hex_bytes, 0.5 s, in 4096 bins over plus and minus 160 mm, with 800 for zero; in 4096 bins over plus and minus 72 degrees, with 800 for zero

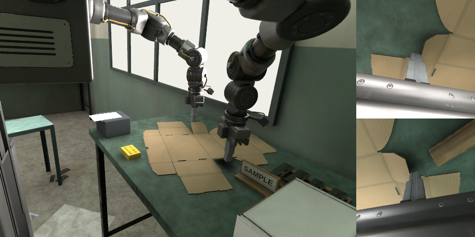R 181 326 595, -1 100 6, 24 6 -97, 0. L 94 325 937, 2 100 -6, 25 -6 -97, 0. Base. Camera 372, 2 33 95, 100 -6 0

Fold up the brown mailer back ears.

7FC98E8CD7CF805802FFF80166F8CF836802807FF0800800800
